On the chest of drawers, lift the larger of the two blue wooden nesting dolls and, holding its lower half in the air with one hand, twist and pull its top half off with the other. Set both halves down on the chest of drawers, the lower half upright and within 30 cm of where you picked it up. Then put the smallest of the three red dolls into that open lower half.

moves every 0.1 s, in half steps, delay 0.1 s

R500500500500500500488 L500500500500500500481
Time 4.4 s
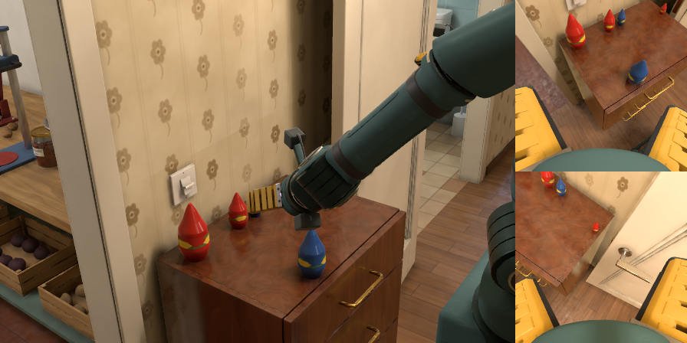C527 R597621601428565521498467594087e666542529 L508627468474562574597513523087e577540403

R495504495 L501500504500504500500
R489510486498498500500 L504500510498508500500
R477522471496498503500 L508502521496516501500
R466534457495496505500 L511504531494522503500
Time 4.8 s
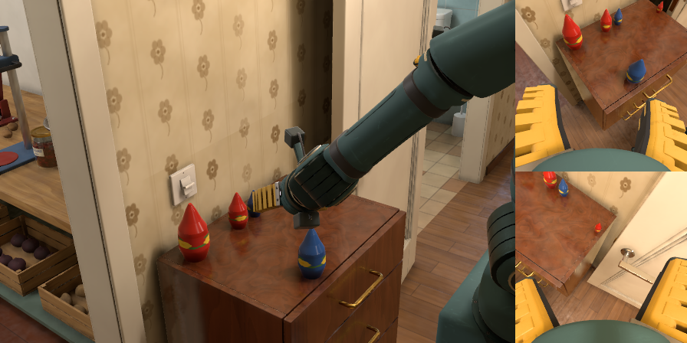C527 R595622599427565520497468595083e666542529 L509627469477562575597513519069e576540403

R454546443491494506500 L515504542492530503500
R449552436491494506500 L516504546492536503500
R444556430491494506500 L518504550492538503500
R443558426489494506500 L518504550490538504500
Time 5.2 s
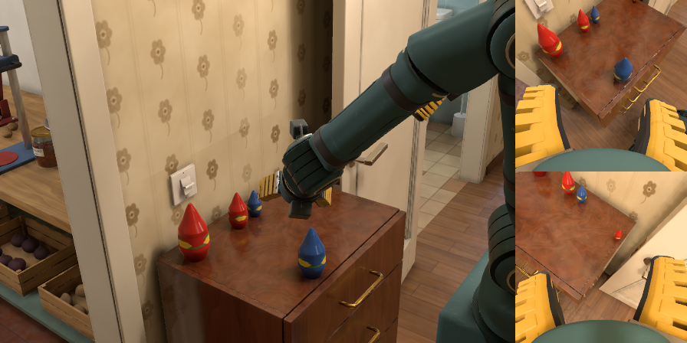C527 R586632587424563514495473596076e663542533 L512627478492566575599516496069e570541405

R441558427489494508500 L518504550490538504500
R443558428491494508500 L518504550490538504500
R443558428491494506500 L518504550492538503500
R444556430489494506500 L518504550492538503500
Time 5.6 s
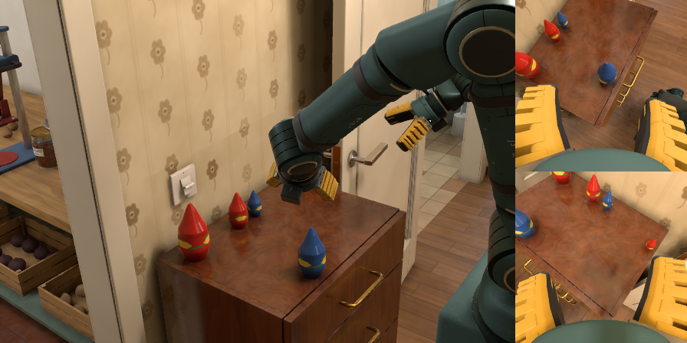C527 R574644572421561506492480598076e656545541 L516628488511571570593518468069e562542409

R444556430489494508500 L518504550492538503500
R443556428491494508500 L518504550490538504500
R443556428491494508500 L516504548490538504500
R445556428491494508500 L518504548492538503500
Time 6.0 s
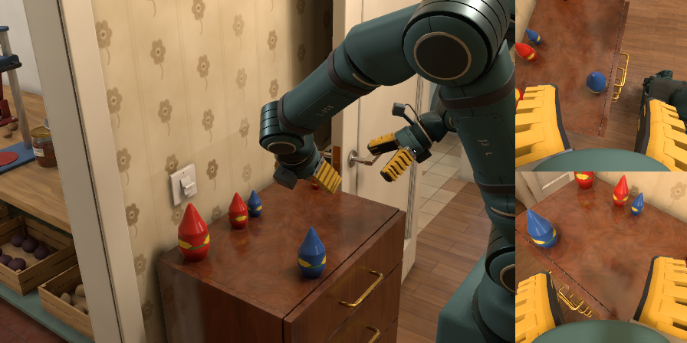C527 R562656557418557498488486598076e642552552 L519629499527576560580517443069e553545416

R445558428489492506500 L518504550492538503500
R443556428489494506500 L519506552490538504500
R443556428491494508500 L518504550490538504500
R446556430491494508500 L518504548492536503500
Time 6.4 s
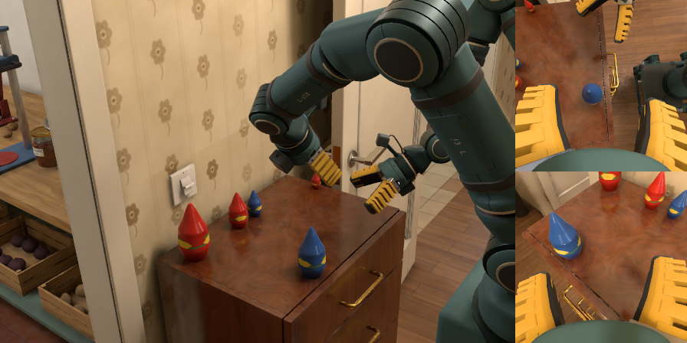C527 R549669540415552489484494598076e618565560 L524630510541580543558514420069e544549428

R448554434491494506500 L518504546492536503500
R451548439491494506500e427564510 L515504544492534503500
R462536454493496505500 L512502535494526503500
R476526465494498503500 L510502523496518501500
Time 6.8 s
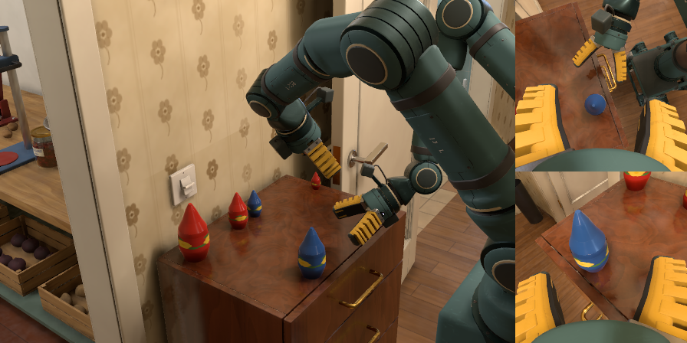C527 R540678528414548483480499598076e605575562 L526631518547583530539511409069e540552436

R487512480 L506502511498510500500
hold
L500498502
hold
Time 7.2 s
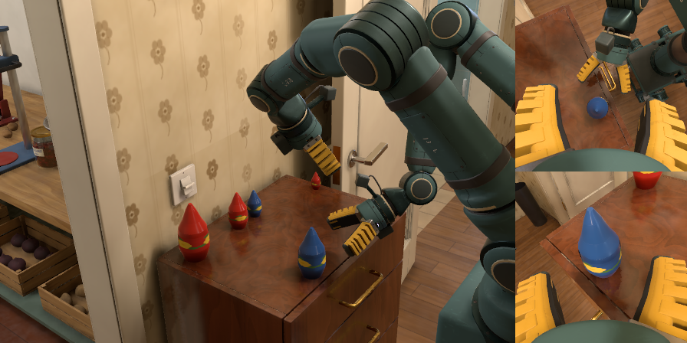C527 R538681525414547482480500598076e599580562 L527631521549583526533509406069e538554440

hold
R496506499
R488512498
R473524494
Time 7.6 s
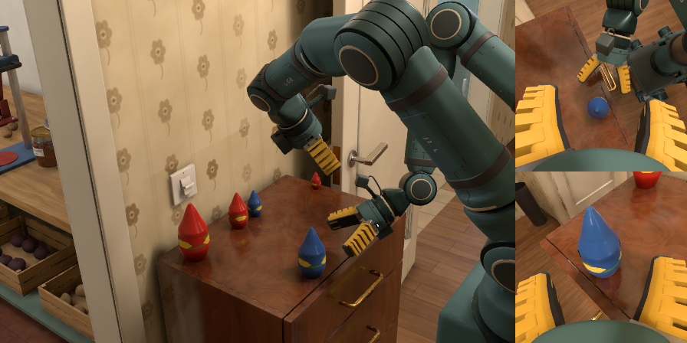C527 R537682525414547482480500598076e598581561 L527631521549583526534509406069e538554440

R460534490
R453542487500498500500
R449544488
R454540489
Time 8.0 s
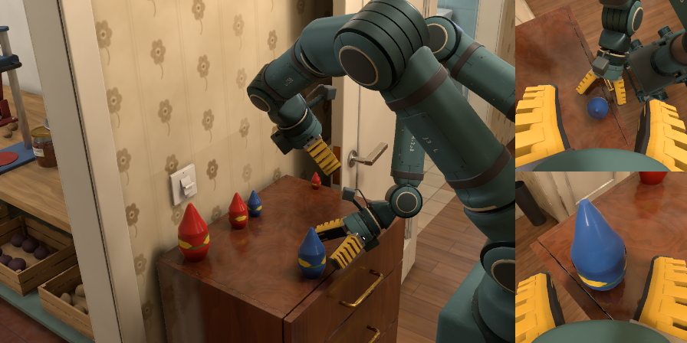C527 R527690522414547481479500598076e590590560 L527631521549583526534509406069e538554440

R462530492
R468522493
R475514494
R483508497
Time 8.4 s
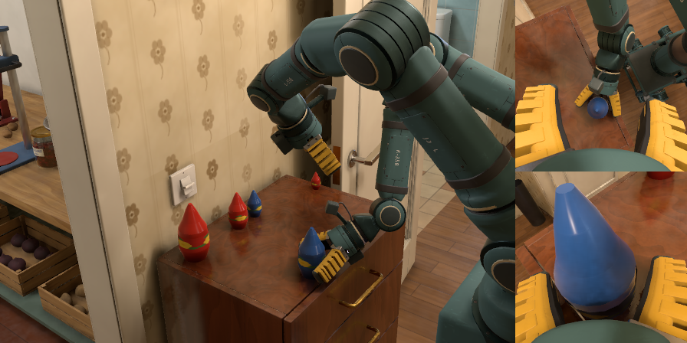C527 R521695521414547481479500598076e585595558 L527631521549583526534509406069e538554440

R492504499
hold
R500500500500500500460
R502500500500500500460
R502500500500500500460
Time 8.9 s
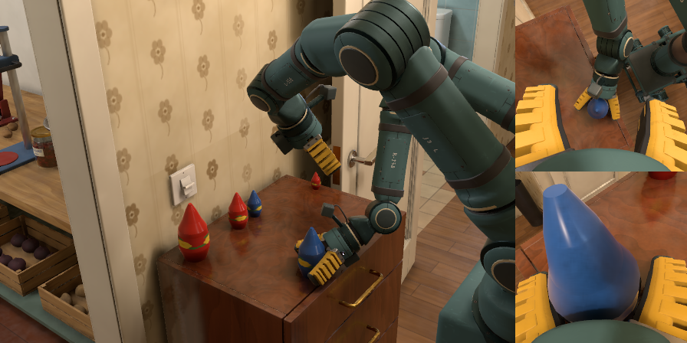C527 R519695521414547481479500598076e584596557 L527631521549583526534509406069e538554440

hold
R500500500500500500460
R498500500500500500490
R500500500500500500490
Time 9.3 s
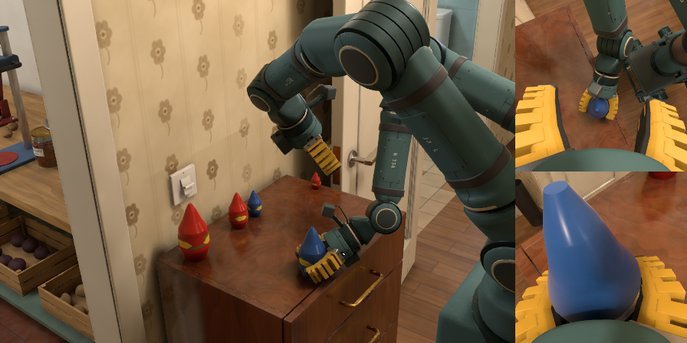C527 R519696521414547481479500598051e584596557 L527631521549583526534509406069e538554440

R500500500500500500490
hold
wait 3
R503488504 L497506509498502500500
R507474505 L497512519498508500500
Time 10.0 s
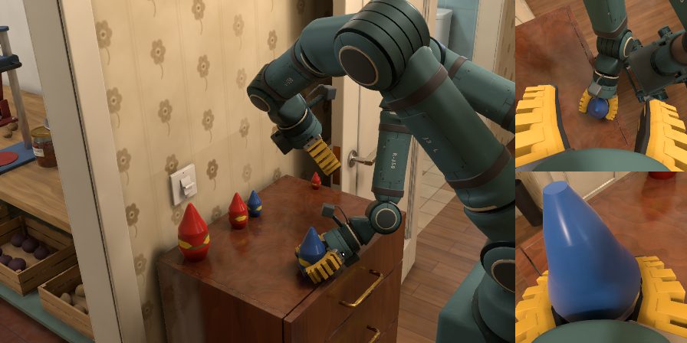C527 R519696521414547481479500598051e584596557 L527631521549583526534509406069e538554440

R510454511 L494520536496514503500
R513442520 L492526550496518503500
R519442539e554450519 L488534565494524503500
R520452561e564462530 L488538575494528503500
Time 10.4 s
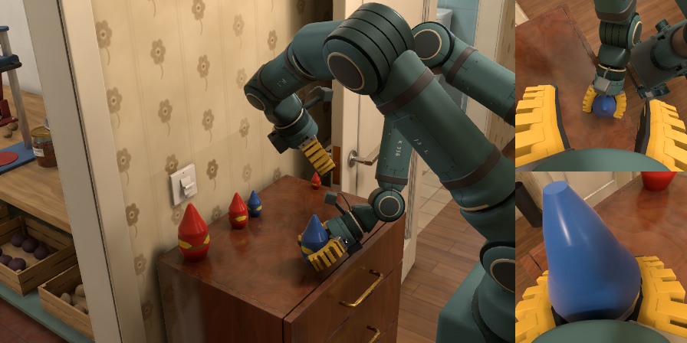C527 R521687523414547481479500598051e589588558 L526635527550584520525508404069e535558448

R520468584500502502500e569476539 L487542581492530503500
R520480594 L487542577492530503500
R519488590 L487538569494528503500
R516490574 L489530557496522503500
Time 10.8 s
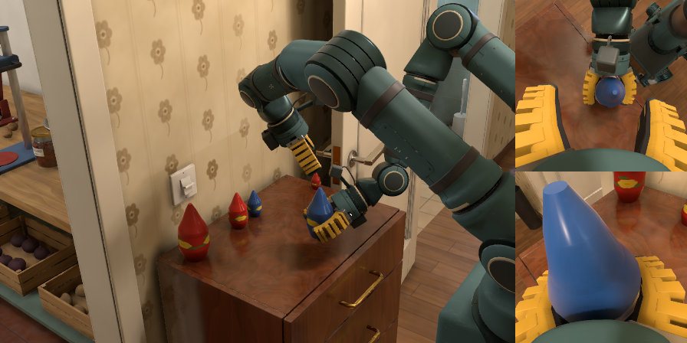C527 R526679541413546482480499598051e605582567 L522644545551586503502502400069e530576472

R511492555 L493522542496516503500
R508494535 L496514525498510502500
R503498518 L498508512
hold
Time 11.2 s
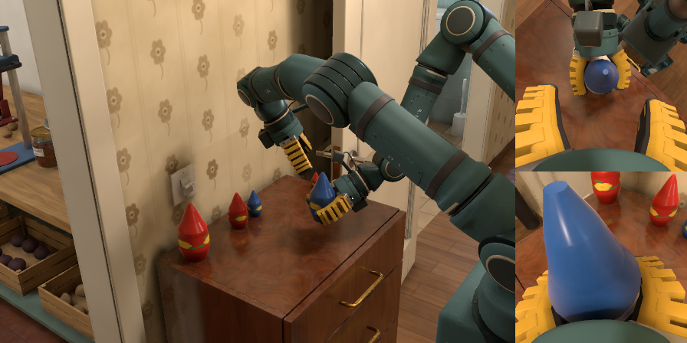C527 R528678551413547482480500598051e611582570 L521648553550587496491500400069e530584481

R500500500
hold
L502502500
L504508501
L510518500498500500500
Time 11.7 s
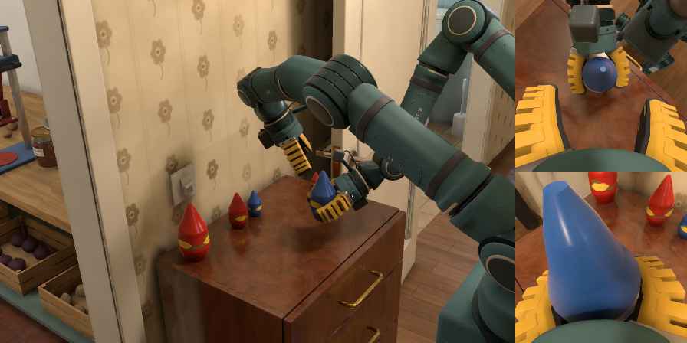C527 R528678552413546482480500598051e611582570 L521648553550587496491500400069e531584481

L520534499
L528546497498500502500
L530552497
L528550497
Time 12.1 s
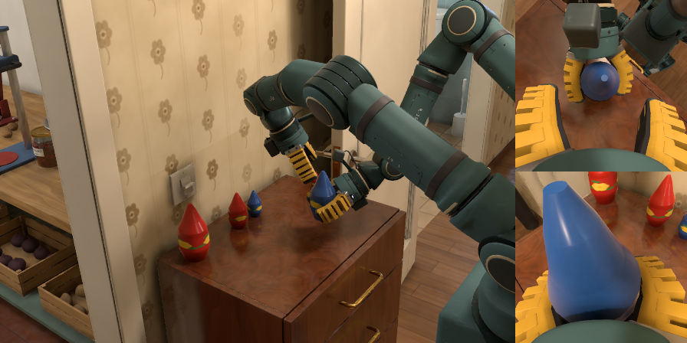C527 R528678552413546482480500598051e611582570 L525655553549587495491499400069e531584481

L524544498
L520536499
L514526498
L512520498
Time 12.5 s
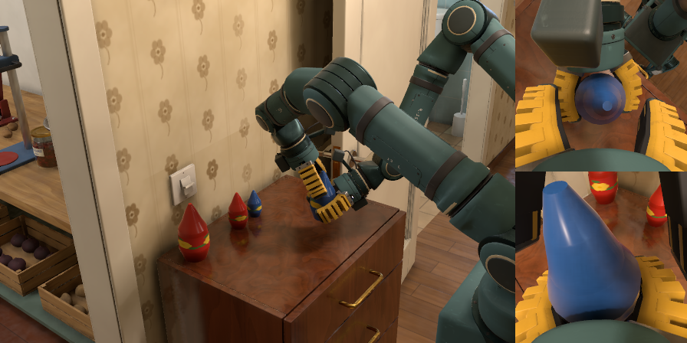C527 R528678552413547482480500598051e611582570 L530664552549587495491499400069e531585482

L506514499
hold
L500500500
L500498500500500500460
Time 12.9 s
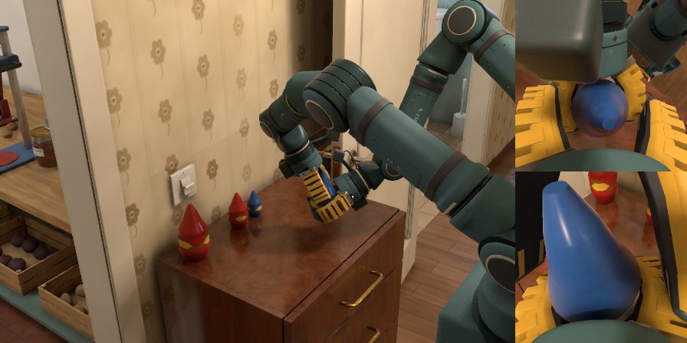C527 R528678552413546482480500598051e611582570 L531667552549587495491499400069e531586483

L500498500500500500460
L500500500500500500460
hold
L500500500500500500460
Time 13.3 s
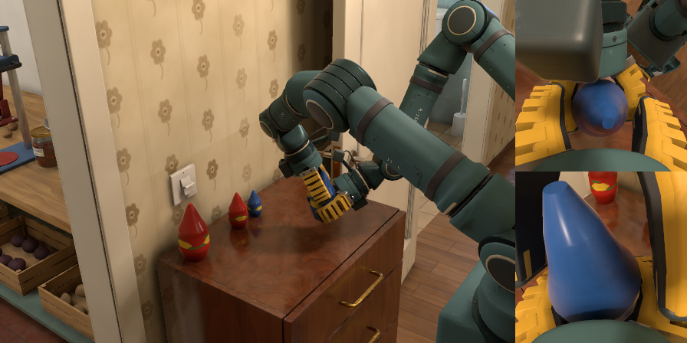C527 R528678552413547482480500598051e611582570 L531667552549587495491499400052e531586483

L500500500500500500490
L500502500500500500490
L500502500500500500490
L502502500500500500490
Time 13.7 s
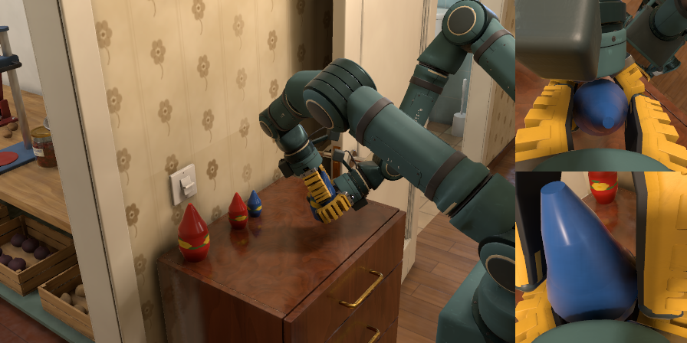C527 R528678552413547482480500598051e611582570 L531666552548587495491499400049e531586483

hold
hold
hold
hold
L500502502500490500500
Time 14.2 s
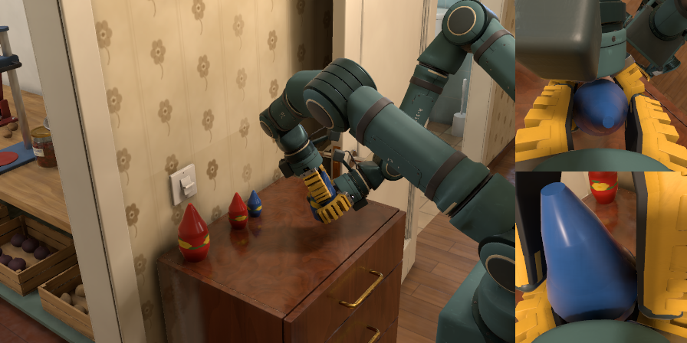C527 R528678552413546482480500598051e611582570 L531667552548587495491499400049e531586483

L500502502500478500500
L500500500500468500500
L502500500500464500500
L500500500500462500500
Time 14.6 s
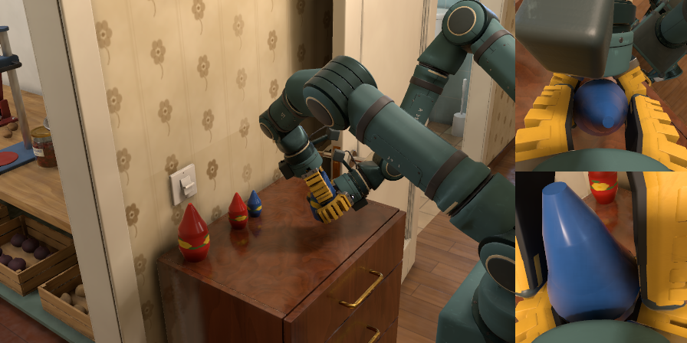C527 R528678552413546482479500598051e611582570 L531667552549587501504499400049e531584481

L500502500502462500500e494480477
L500502498502464502500
L500500498500466502500
L502496500500470500500
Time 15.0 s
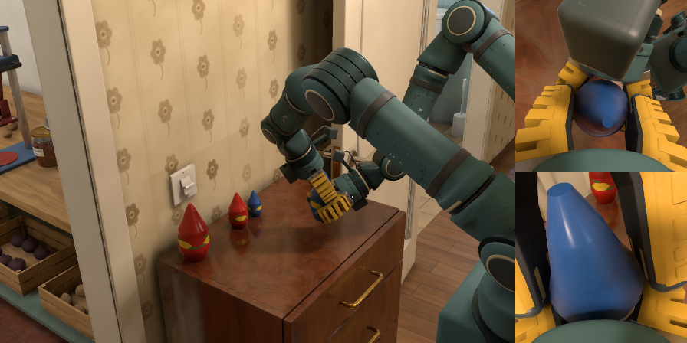C527 R528678551413546482479499598051e611582570 L531667552546588514530500405049e530579477

L502494500500474500500
L502490500500482500500
L502488500500488500500
L500484502
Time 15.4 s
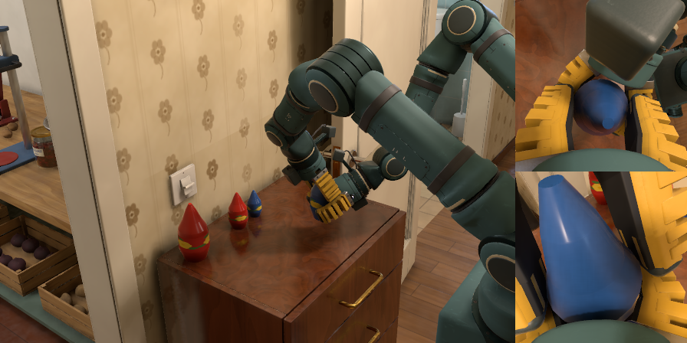C527 R528678552413546482480499598051e611582570 L532666552542588523548500412048e531575474

L500484500
L500490500
hold
hold
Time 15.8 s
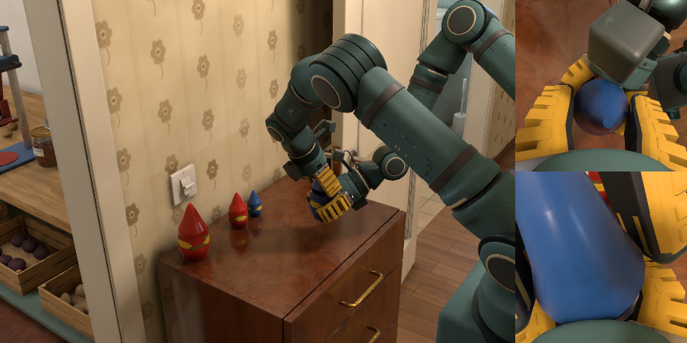C527 R528678552413546482480500598051e611582570 L532663552542588524550500413048e532574473

L488498498500498500500
R500500502 L471496495500496502500
R498502512500504500500 L447496488498492502500
R497506531500510500500 L433500487497490505500
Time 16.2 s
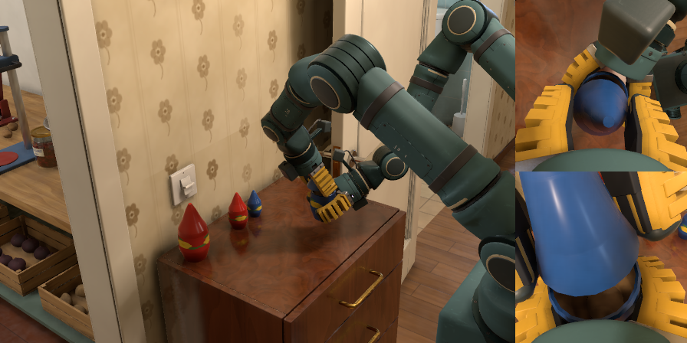C527 R528678552413546482480500598051e611582570 L528662551541588524552500414048e532574473

R497512557500518498500 L435522487493484507500
R497516582500524498500 L449550488491478510500
R498520600500530500500 L470580493490472512500
R499524606500532500500 L485596494490468514500
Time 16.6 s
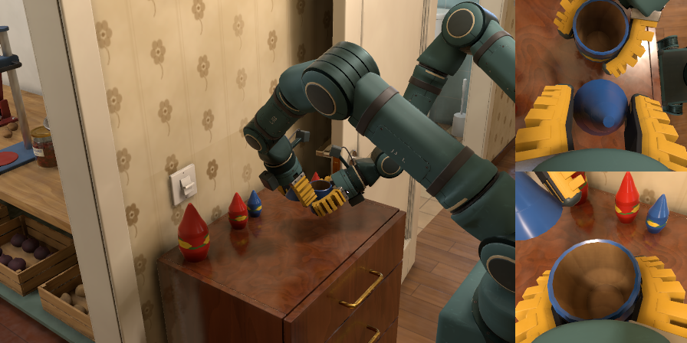C527 R527681568412547497497500600051e611585572 L515671549532592525565498424048e530578474

R498534585500528500500 L495602497490468516500
R499544557502522498500 L497596496490472514500
R499548529502516498500 L497580496493482509500
R499542508 L498560498497492505500
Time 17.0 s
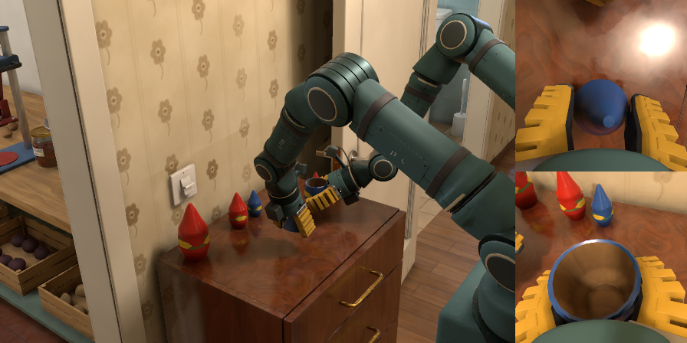C527 R527688581413548510512500599051e610590574 L514689548520595523577500437048e531583481

R500532498500504500500 L500540498
R500524498500502502518 L502530500500500500520e490522504
R500516500 L502516500e492512499
Le496504499
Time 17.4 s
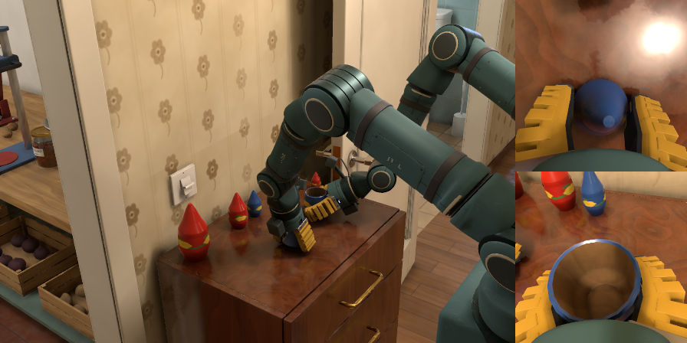C527 R527695581413547513514500599051e606595575 L514698548518596523578500438048e530589484

hold
hold
hold
hold
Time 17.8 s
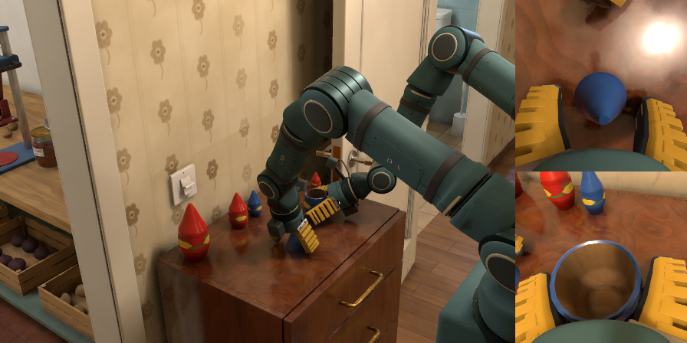C527 R527695581413547513514500599075e606596575 L514698548518596523578500438065e530589484

hold
R508488499 L500486500
R516476497e520476501 L498468500
R528454495500500498500e532454495 L500442500
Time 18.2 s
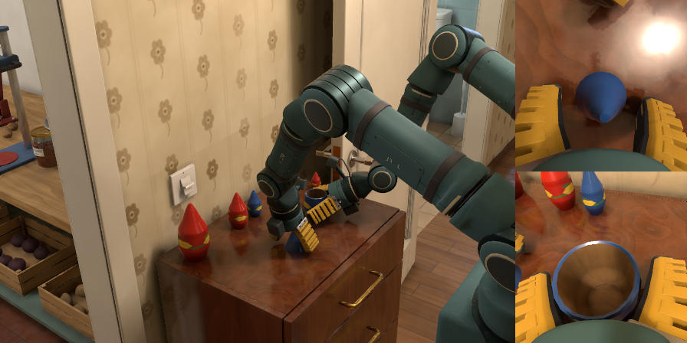C527 R528694581413547513514500599075e606595575 L514696548518596523578500438065e530589484

R532434495497502494500e536432484 L499424496
R524414498496508488500e533410466 L490416488507500495500
R511412506493514481500e529406455 L482420475512500490500
R509436527492518475500 L469434463518500485500
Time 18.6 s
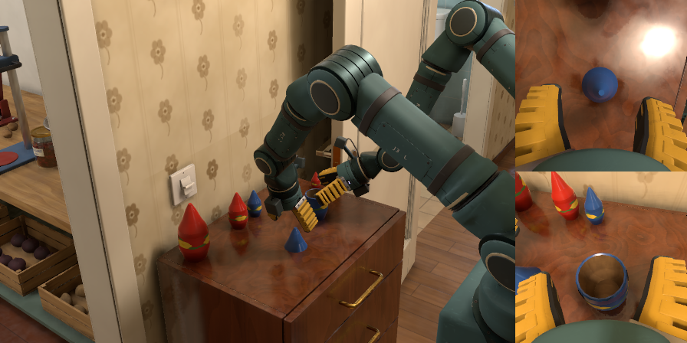C527 R533679581416552515518501598075e613582572 L513680546520594526579501438065e532579479

R514472550489518471468 L467452461521500482500
R520498574489520469500e495478481 L472468466518500485500
R521512580489520469500e486492486 L482480479512500490500
R522516582489520469500e488506498 L490490489
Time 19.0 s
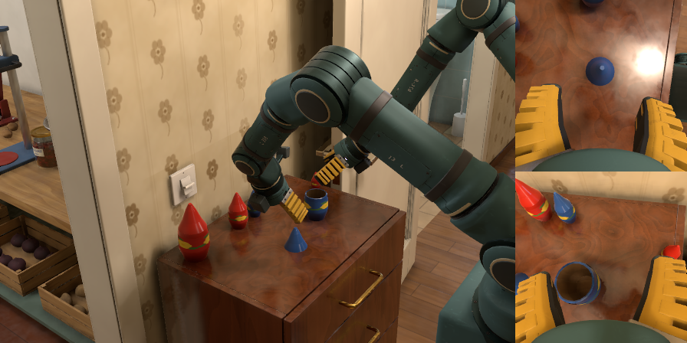C527 R536674592431569521532503595075e616571565 L507671539529588538579501438065e525575463

R526518581489522469500
R523514575491520471500 L500500502
R519514564492518475500
R514510548493514483500
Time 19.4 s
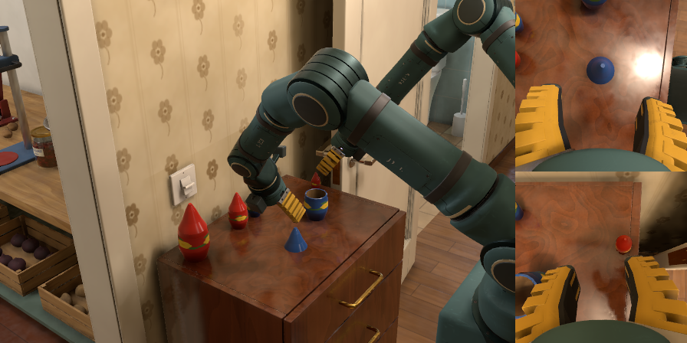C527 R541678608451584524545502589045e615574567 L507670538530587539579501438065e523575460

R509506531496508488500e507520517
R505502515
R503500506500502498500
hold
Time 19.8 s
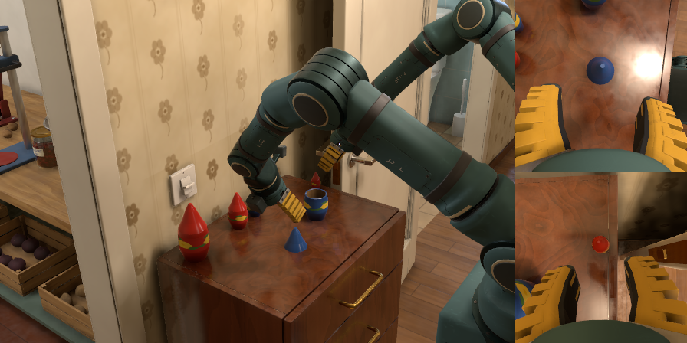C527 R542679614458588524550500587045e616578571 L507670538530587539579501438065e523575460

hold
R493512505
R487526508
R478544512502500500500
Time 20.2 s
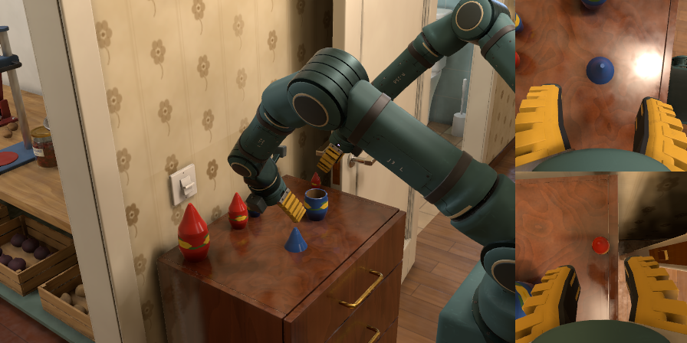C527 R542680614458588524550501586045e616579571 L507670538530587539579501438065e523575460

R472554515
R474552512
R480546513
R484534511
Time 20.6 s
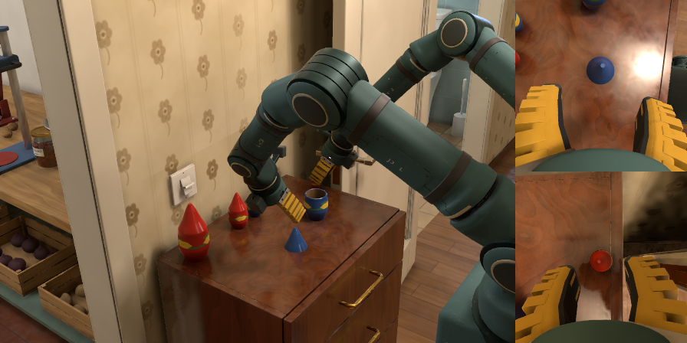C527 R537690617458588524550500586045e610588573 L507670538530587539579501438065e523575460

R487526506
R492514503
R498506502
hold
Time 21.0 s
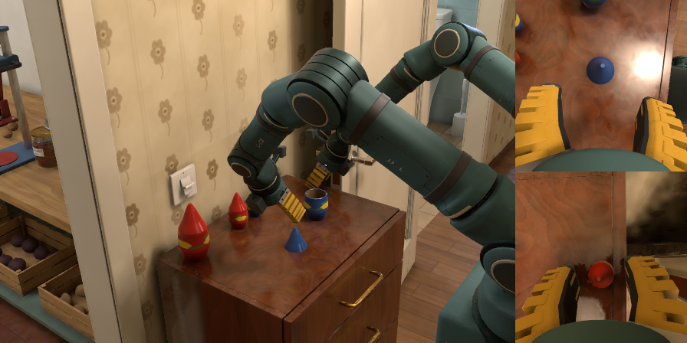C527 R534695618458587525550500586045e607594575 L506670538530587539579501438065e523575460

R500500500500500500465
hold
hold
hold
hold
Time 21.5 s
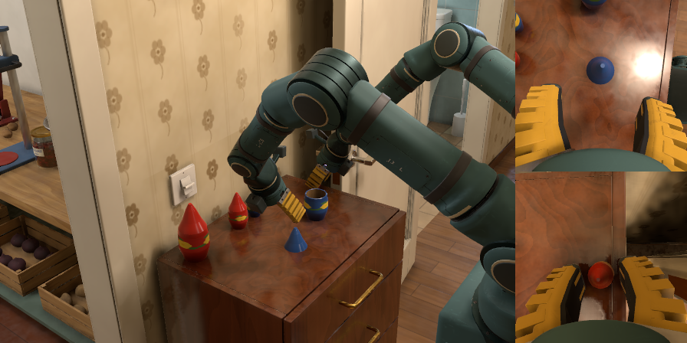C527 R534695618458587525550500586024e607594575 L507670538530587539579501438065e523575460

hold
hold
hold
R500488498
R499472494
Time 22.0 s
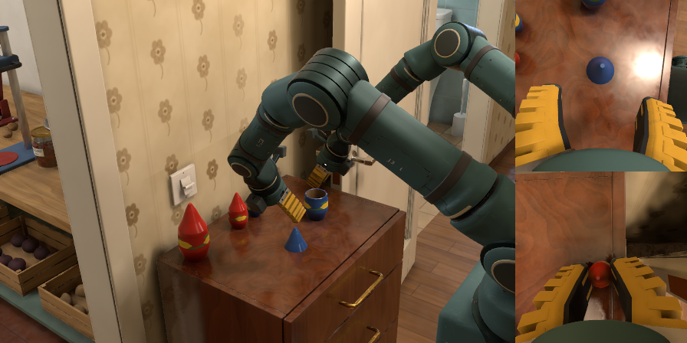C527 R534695618458587525550500586020e607593575 L507670538530587539579501438065e523575460

R498446490500500500490
R498428486
R496418478
R496420464500502500500
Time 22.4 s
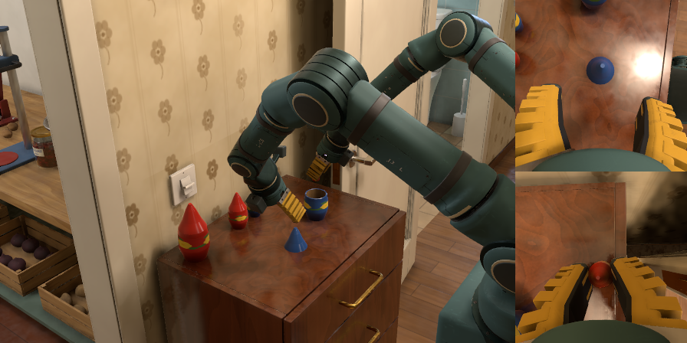C527 R534685617458587525550500586019e610587573 L507670538530587539579501438065e523575460

R495442444500504500494
R491468424500504500500e469440438
R488490405500504498500
R487500399500506498500
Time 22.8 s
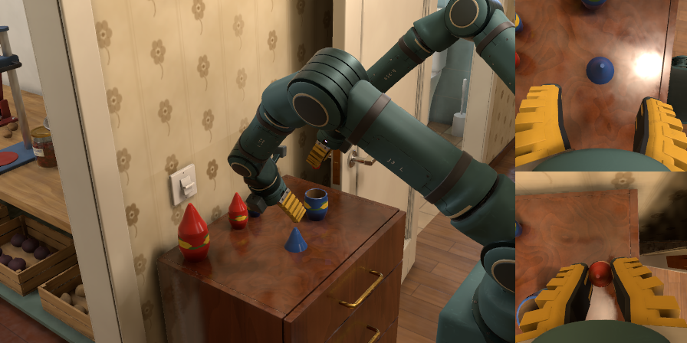C527 R533673605458587526552500585018e609574563 L507670538530587539579501438065e523575460

R487506399500506500500
R490504415500506500500
R494504438
R497504458
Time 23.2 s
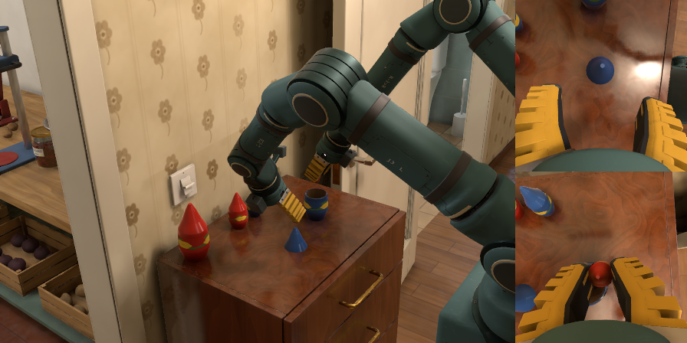C527 R531673586459587527555500583019e597565545 L507670538530587539579501438065e523575461

R499502482500502500504
R499500494
hold
hold
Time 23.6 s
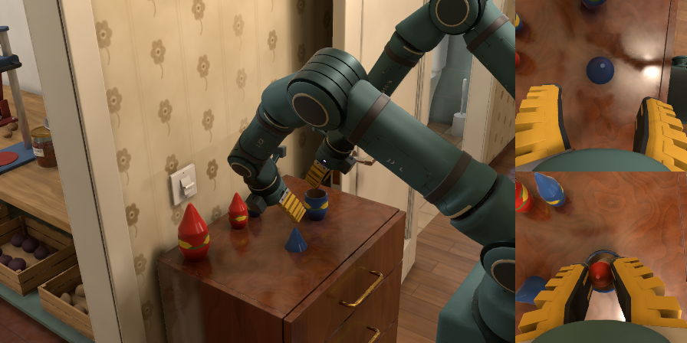C527 R531674580460587528557500582019e594564539 L506670538530587539579501438065e523575460

hold
R500500500
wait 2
R500508500
R500518500
R500524500
